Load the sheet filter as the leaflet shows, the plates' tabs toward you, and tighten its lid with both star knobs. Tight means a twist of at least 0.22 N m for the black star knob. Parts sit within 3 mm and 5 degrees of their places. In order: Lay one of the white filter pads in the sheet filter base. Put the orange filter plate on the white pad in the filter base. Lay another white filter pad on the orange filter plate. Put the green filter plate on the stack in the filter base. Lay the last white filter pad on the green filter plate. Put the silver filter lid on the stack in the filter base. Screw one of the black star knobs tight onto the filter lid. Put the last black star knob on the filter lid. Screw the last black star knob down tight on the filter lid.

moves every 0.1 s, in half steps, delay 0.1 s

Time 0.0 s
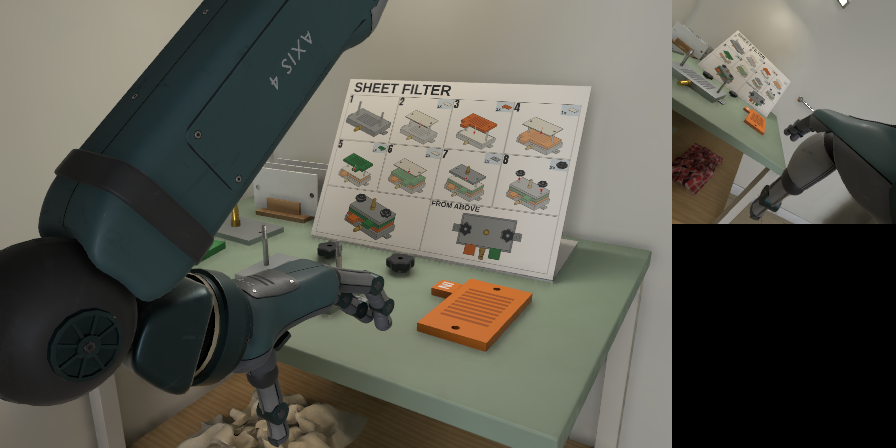C518 R498562351530588537562452562096t515488623i521606624m504606625e509466357

hold
Rm500498500
Ri498500500m500481499
Ri496500500m500456485
Ri495500500m501444462
Rm502457456
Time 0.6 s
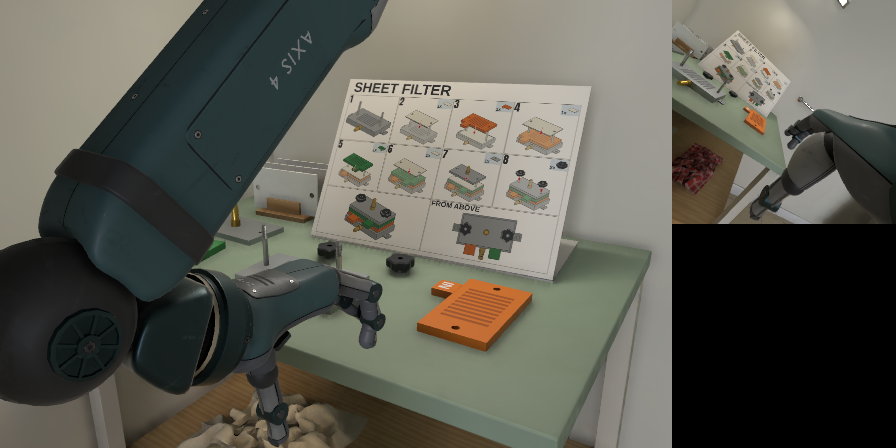C518 R498562351530588537562452563087t515488623i519605624m504574618e509466357

Ri498500500m502481468
hold
Rm501498493
Rt500501500i499499500m500500495
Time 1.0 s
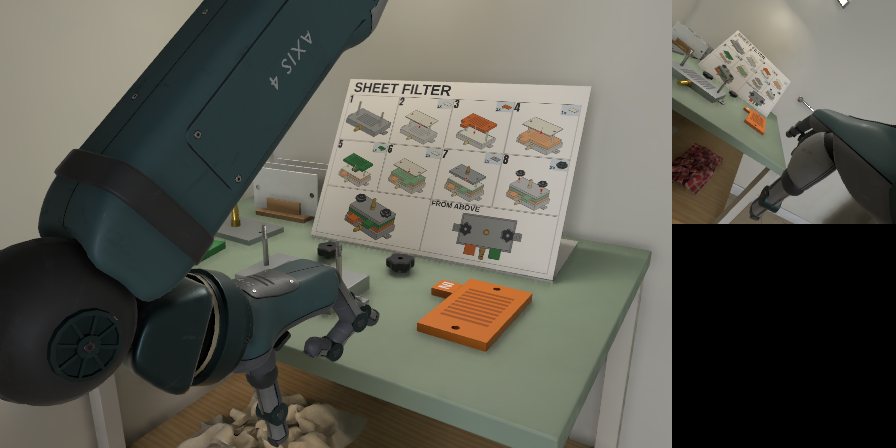C518 R498562351530588537562452563072t515488623i516605624m506544579e509466357

R505492497499504503500t500511501i499489501
R513478494498508508500t500514501
R538464482498522516500t500515501i500485501
R572458467498538523500t500513500i500487500
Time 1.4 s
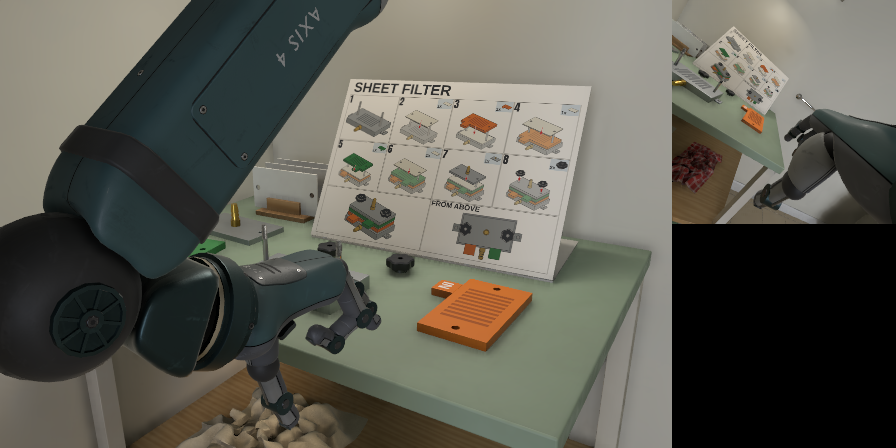C518 R499560350528589535566455560055t515499624i515595625m506544575e510463357

R598462453499550527500t500513500i500487500
R610470442498554530500t500513500i500489500
R614480440501554531500t500512500i500488500
R612490441502550529500t500510500i500488500
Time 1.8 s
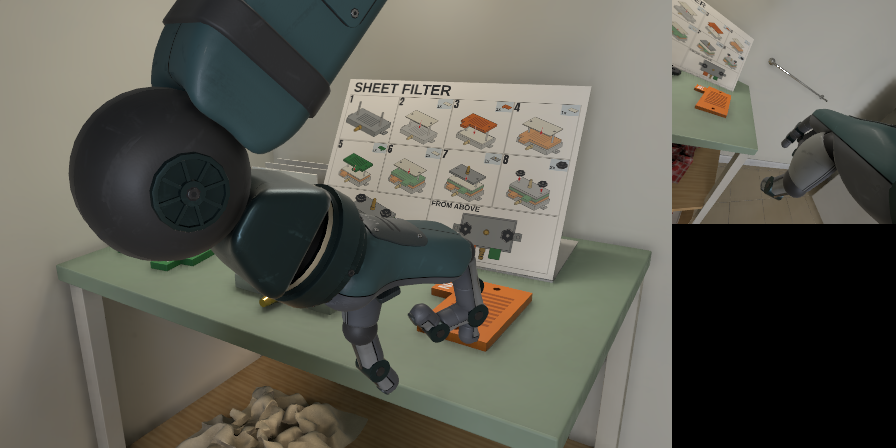C518 R519553341520594526590471533032t515514624i515579625m506544575e525442342

R591500450502540525500t500509500i500488500
R562508464501528521500t500509500i500495500
R532510479502516513500t500501500i500498500
Rt500508498i501490497m500500499
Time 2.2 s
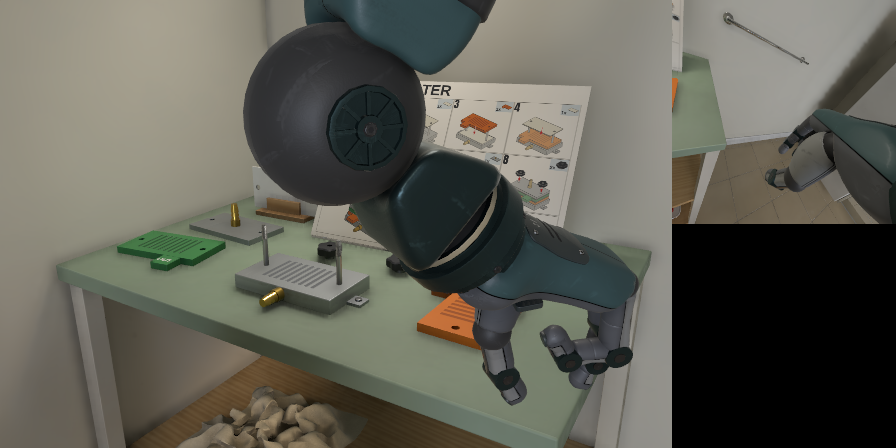C518 R535553332511596524599487508016t515525625i515568625m506544574e531425325

R502502496t500503500i500497500m500499500
Rt500509498i501491498m500500499
Rt501516495i502486495m500500497
Rt500502500i500498500m500501500
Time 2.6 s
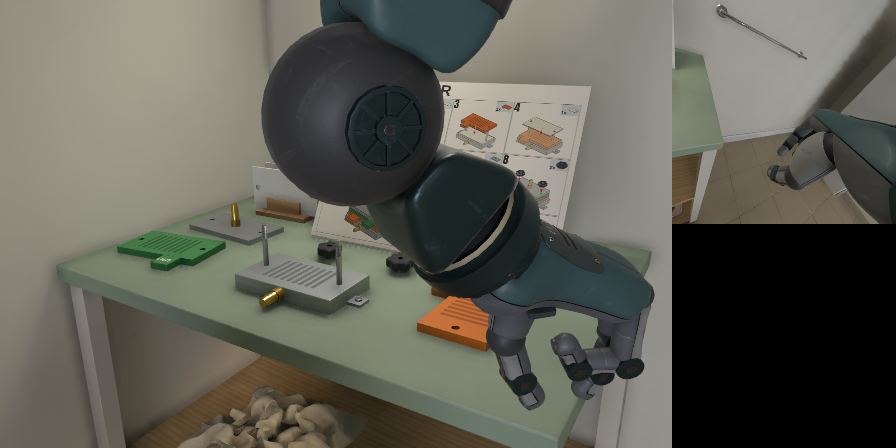C518 R535554331510597524599488507006t515531623i516561624m506543574e532425323

Rt500494502i499508502m500500501 B500500501
B500500506
B500500515
B500500526
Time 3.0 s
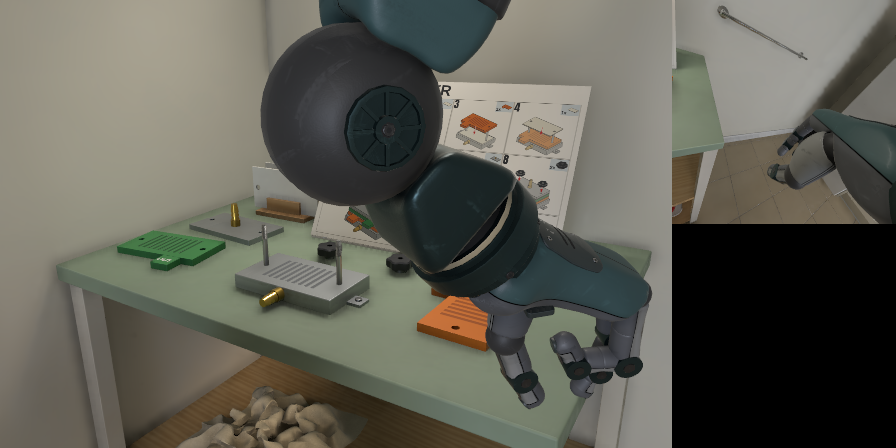C518 R535554332510597524599488508009t515530624i516564625m506544574e531425324

B500500536
R499500503 B500500546
B500500555
B500500563
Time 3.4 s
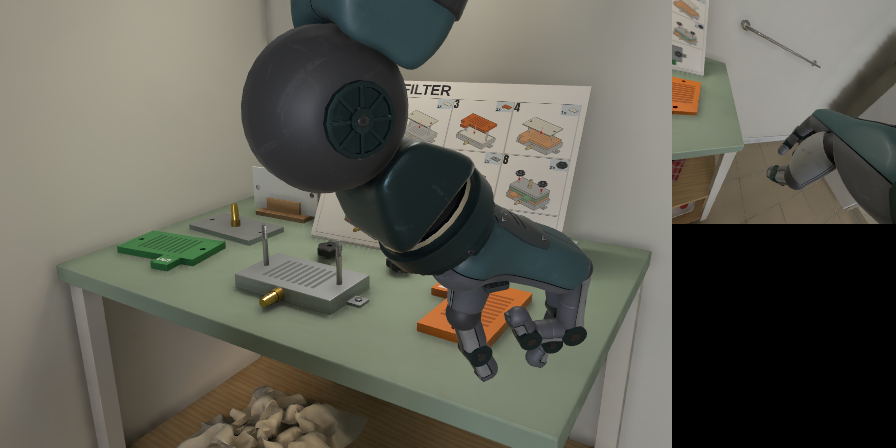C518 R529554342507596525597488519011t515528624i516565625m506544574e527425332

B500500569
B500500575
B500500580
B500500583
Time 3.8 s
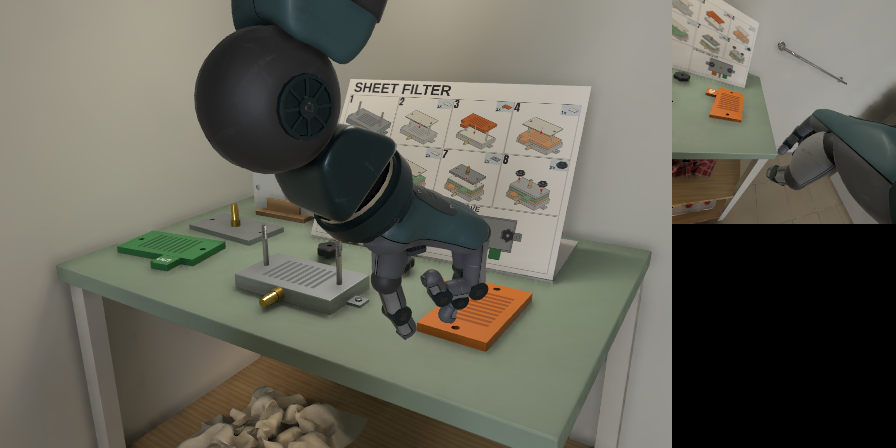C518 R516554359502596526592488538011t515528624i516565625m506544574e517425348

B500500584
R498500501500498500500 B500500585
B500500585
B500500583
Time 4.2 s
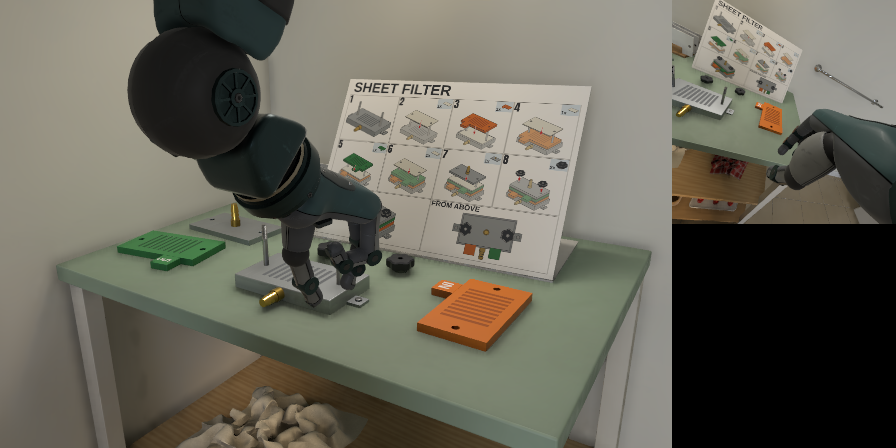C518 R496554374495597526580488559011t515528624i516565625m506544574e500425363

R500500500500500500500 B500500580
B500500575
R502500499 B500500569
B500500561
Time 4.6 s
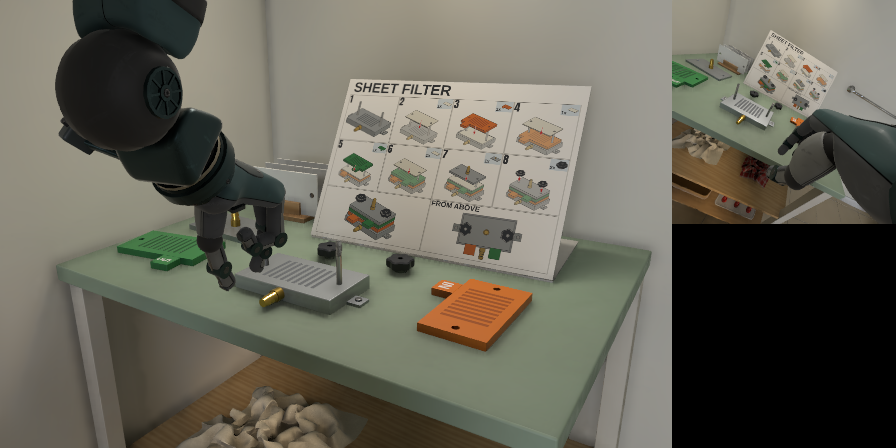C518 R475554384490597524564488576011t515528624i516565625m506544574e480425374

B500500554
B500500545
B500500535
B500500525
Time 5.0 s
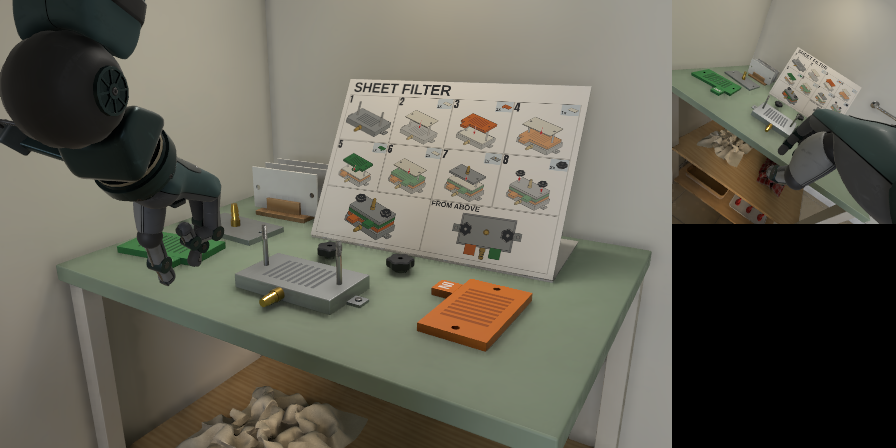C518 R460554387487597522553488584011t515528624i516565625m506544574e466425379

R502498499 B500500515
B502500507
B509500505
R501502502 B520500509
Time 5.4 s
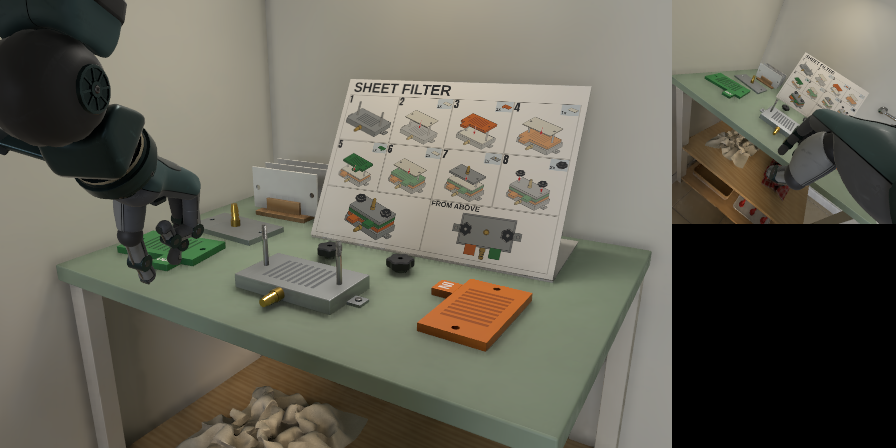C518 R456554388486597522549488586011t515528624i516565625m506544574e461425380

B533500516
B544501522
R498500504 B554501527
B561502531
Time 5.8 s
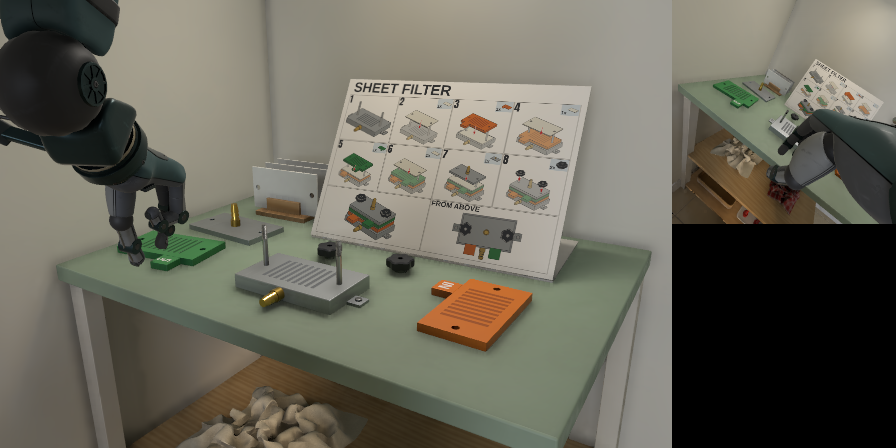C518 R448554403485597521545488589011t515528624i516565625m506544574e455425393

B566502533
B568502534
B569502533
B567502533
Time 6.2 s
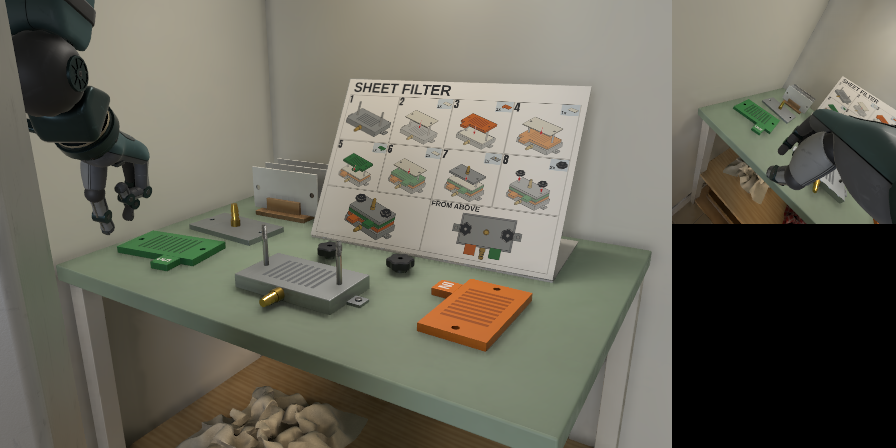C518 R430554429483597519537488592011t515528624i516565625m506544574e438425419

B562502531
B555502527
B547501523
B536501517
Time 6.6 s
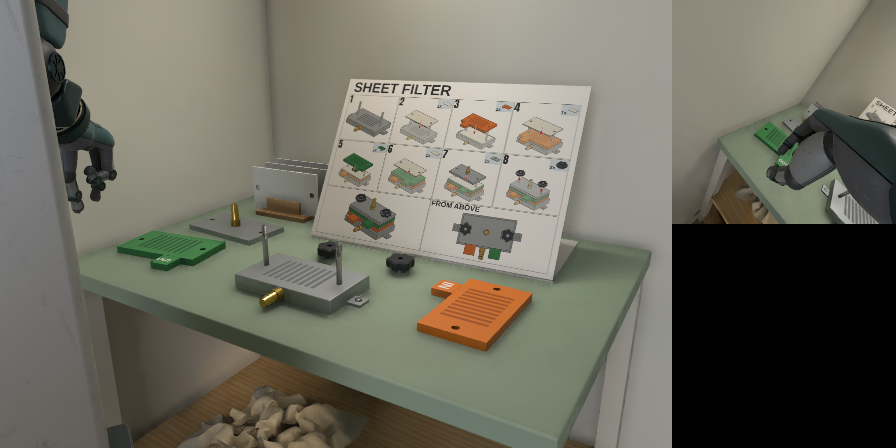C518 R411554452481597518528488595011t515528624i516565625m506544574e420425443

R503500498 B524501511
B511500506
R502498496
hold
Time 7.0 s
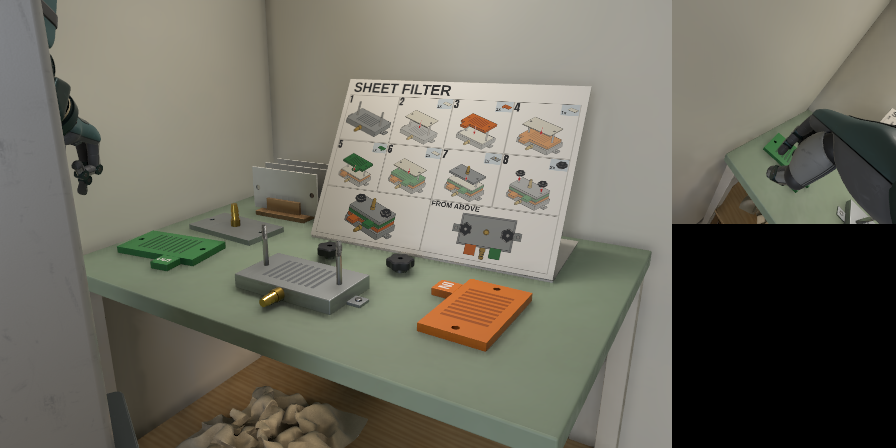C518 R405554459481597517526488596011t515528624i516565625m506544574e412425452

hold
R498500501500500500500
hold
hold
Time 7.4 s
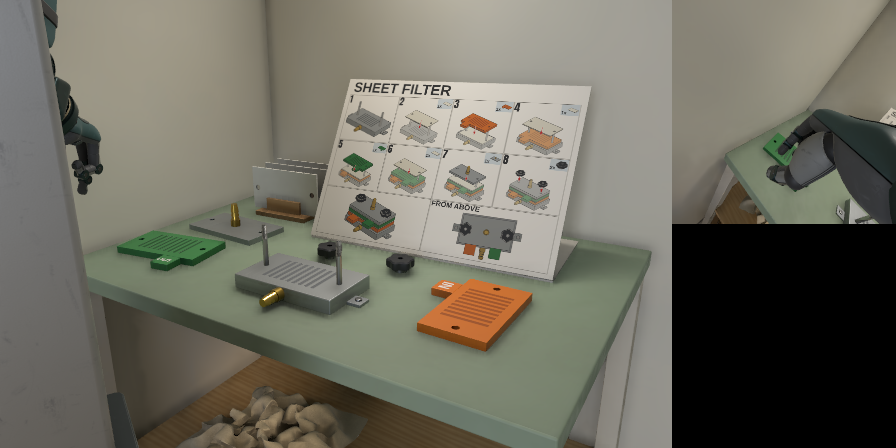C518 R405554459481597517526488596011t515528624i516565625m506544574e412425452

R502500499
hold
hold
hold
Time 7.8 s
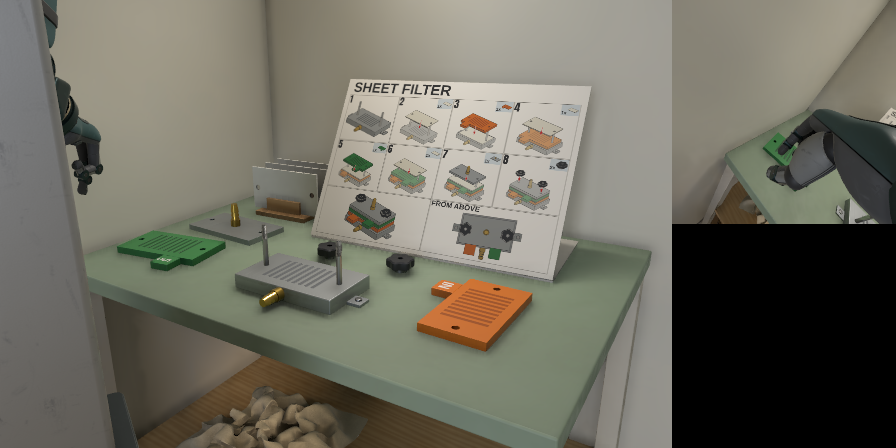C518 R405554459481597517526488596011t515528624i516565625m506544574e412425452

R509490511498504501500
R525482527498508501500
R550480555497516502500
R573484579497522502500
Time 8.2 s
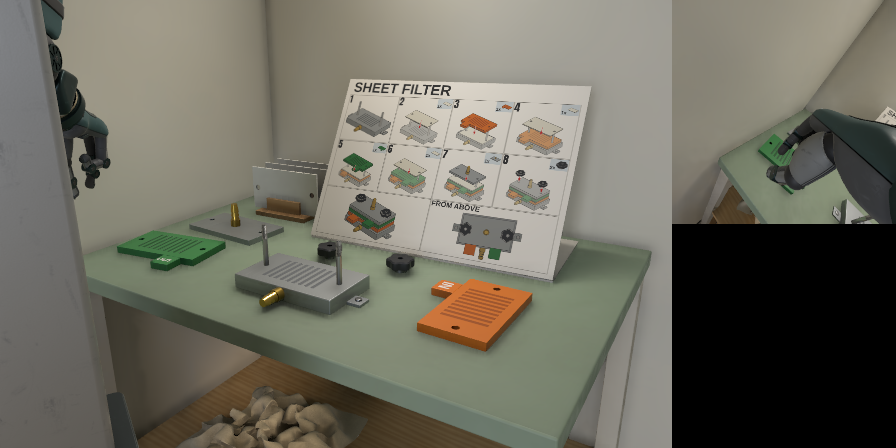C518 R408552462481597517529489595011t515528624i516565625m506544574e413422451

R587488596497524502500
R593492602497524502500
R595494602497522502500
R597496601497520502500
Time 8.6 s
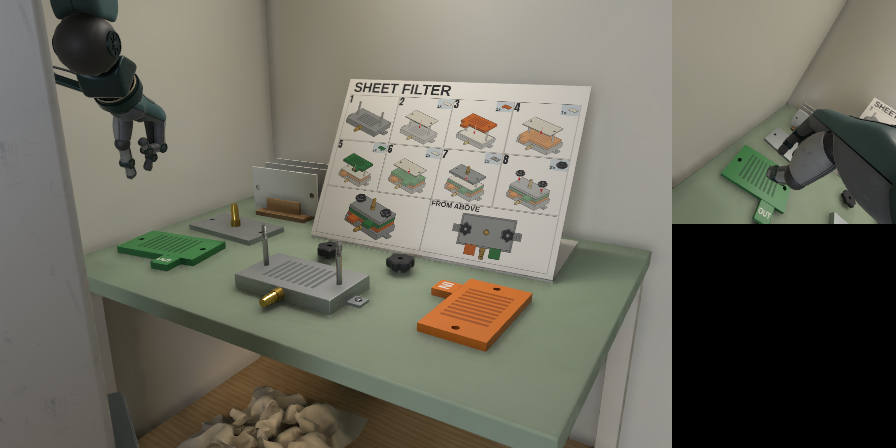C518 R425550482482597518545492589011t515528624i516565625m506544574e424414448

R597500601497518502500
R597502601497516502500
R597504601497514502500
R597508601498514501500
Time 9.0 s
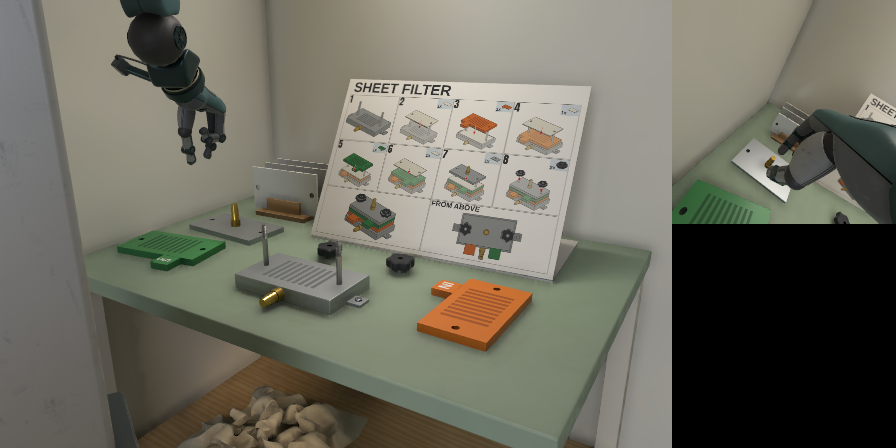C518 R445550503482597517556496583011t515528624i516565625m506544574e433415446

R597512601498514501500
R596514600498512504500
R591518596498512504500
R584524588499510503500
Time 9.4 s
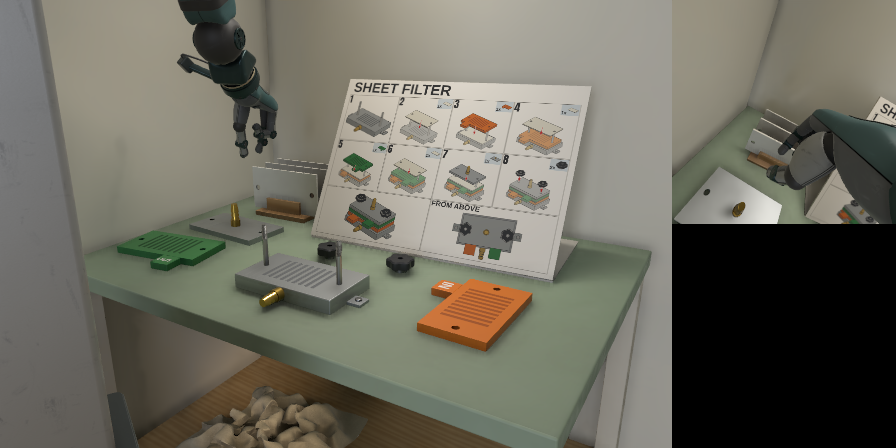C518 R464552524481597516563499577011t515528624i516565625m506544574e441426447

R563528564498506501500
R537528538500504500500
R515518516
hold
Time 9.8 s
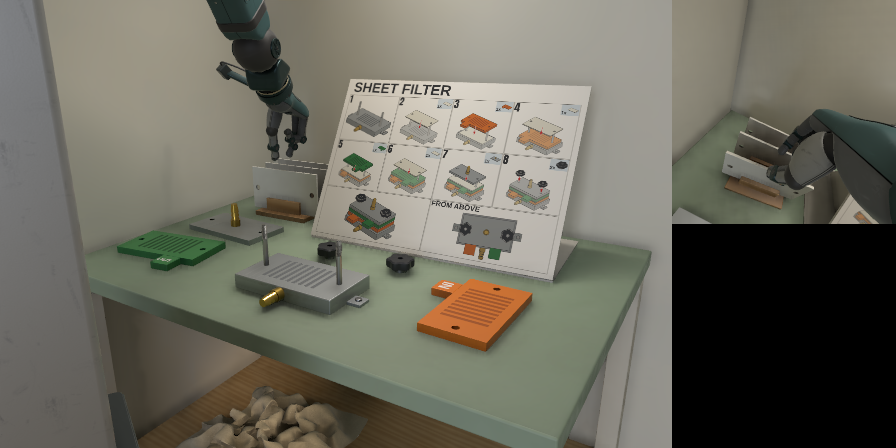C518 R475558536480597516567501575011t515528624i516565625m506544574e445442448

R502500499
R501500497500500500500
hold
hold
hold
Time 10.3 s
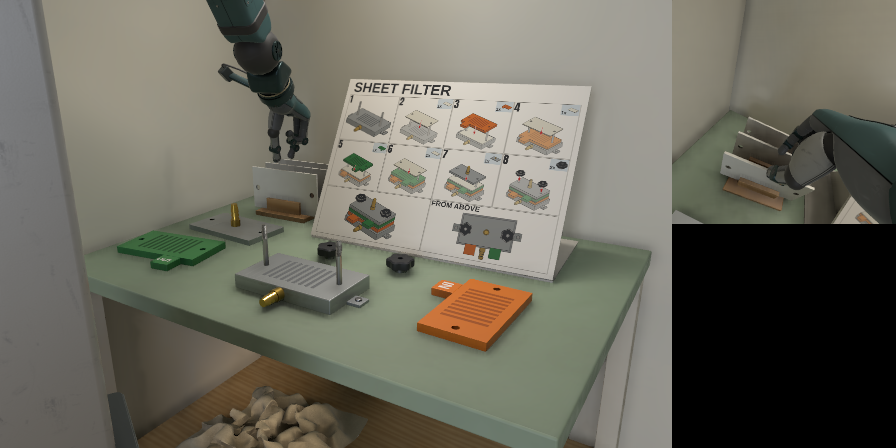C518 R475558536480597516567501574011t515528624i516565625m506544574e445444448

R498518494
R498536487497500499500
R500548488
R499546496
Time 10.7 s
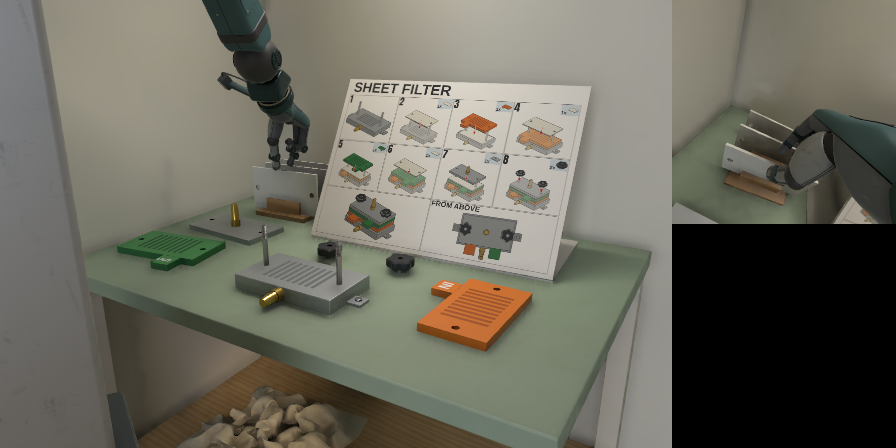C518 R475562535480597515567502575011t515528624i516565625m506544574e445446448

R499532498
R500512500502500499500
hold
R499500498
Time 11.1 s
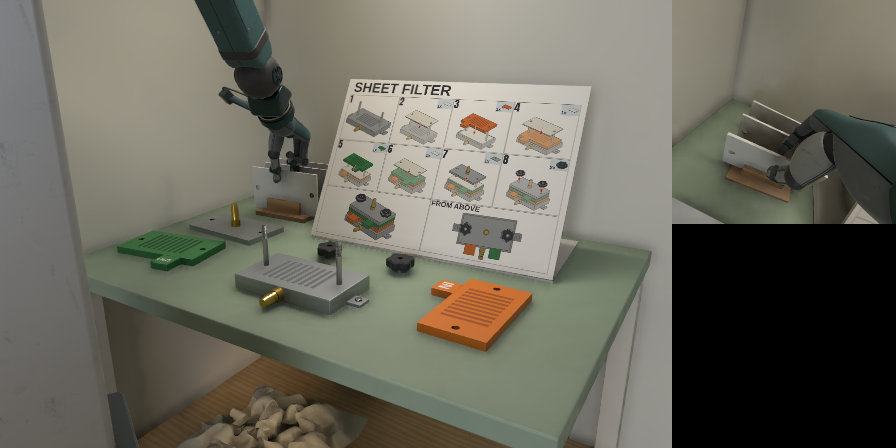C518 R475568535481597516566501575011t515528624i516565625m506544574e445452447

hold
hold
Rt500506500i500497500
hold
Ri500497500
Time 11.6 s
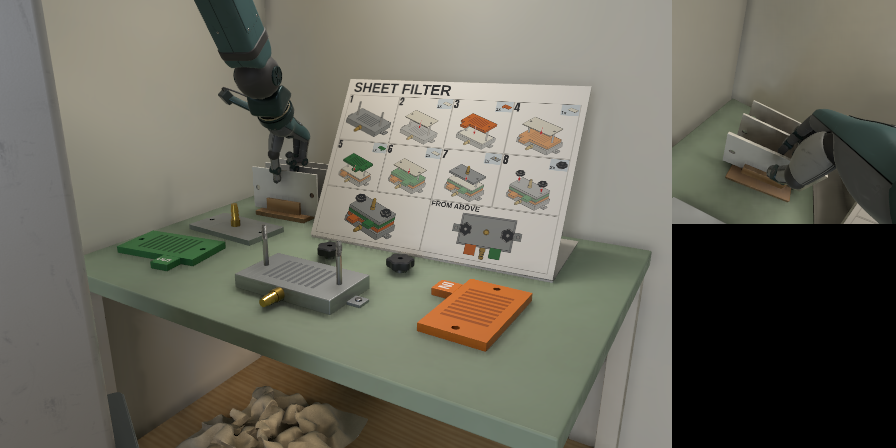C518 R475568534481597516566501575008t515531624i516564625m506544574e445452447

Rt500505500i500497500
Rt500504500i500497500
Rt499504500i500496500
Rt499505500i500496500
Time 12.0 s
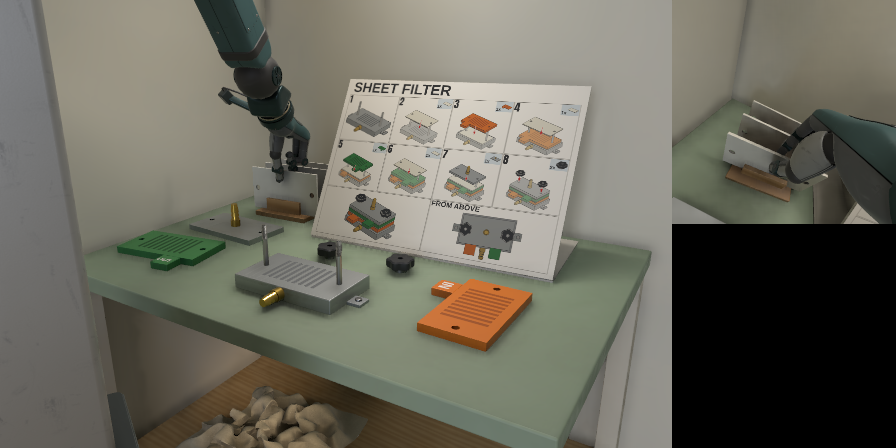C518 R475568534481597516566501575000t516536625i516560625m506544574e445452447

Ri500496500
Rt500505500i500496500
Ri500496501
Rt501504499i501497499
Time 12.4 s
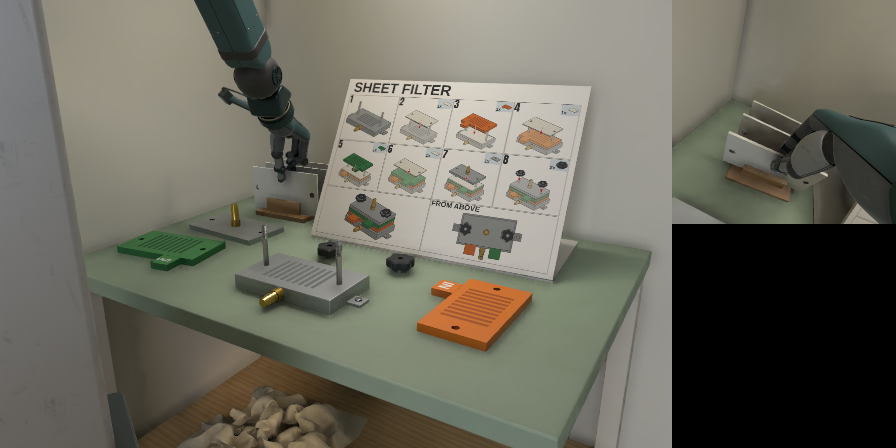C518 R475568534481597516566501575000t515540625i516557626m506544574e445452447

Rt501509497i501492497m500500498
Rt501513495i502488494m500500497
Rt501513495m500500497
R500496500t501514495i502486495m500500497
